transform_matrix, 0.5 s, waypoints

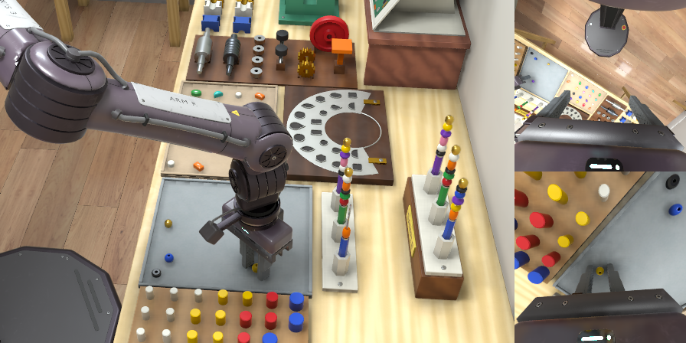R 409 -519 13, 0 0 -100, -34 94 0, 26. L 304 -52 413, 0 0 -100, 0 100 0, 110. Base. Camera 85 -1170 922, 32 65 -69, 90 -43 2
right matrix: -0.941 -0.337 0.005 0.409 -0.337 0.941 -0.001 -0.519 -0.004 -0.003 -1.000 0.013; gripper: 0.026
left matrix: -1.000 0.001 -0.002 0.304 0.001 1.000 0.003 -0.052 0.002 0.003 -1.000 0.413; gripper: 0.110
base: 0.000 0.000 0.000

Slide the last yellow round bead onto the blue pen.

right matrix: -0.941 -0.338 -0.005 0.409 -0.338 0.941 -0.004 -0.519 0.006 -0.002 -1.000 0.013; gripper: 0.010
left matrix: -1.000 0.000 -0.002 0.304 0.000 1.000 0.004 -0.052 0.002 0.004 -1.000 0.413
